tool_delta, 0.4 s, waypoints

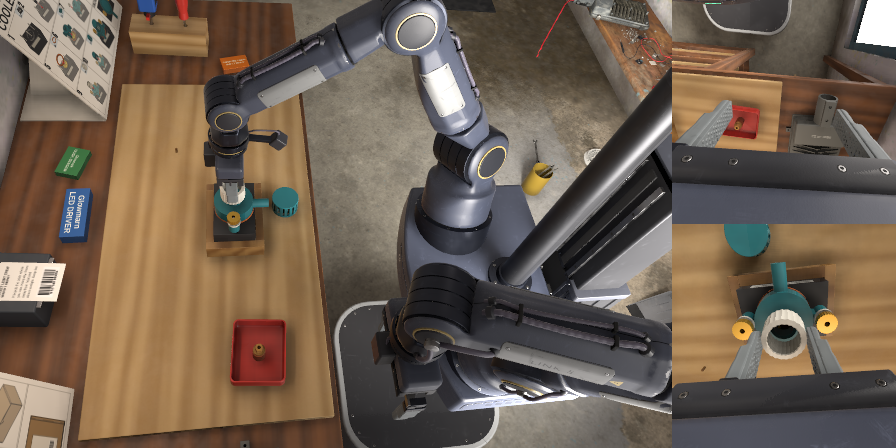R -97 856 608, 0 100 1, 10 1 -99, 47. L 170 714 216, 0 100 0, 12 0 -99, 110. Base. Camera 1013, 11 84 53, 99 -12 0

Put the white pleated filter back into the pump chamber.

R500500507500500500497 B500500500
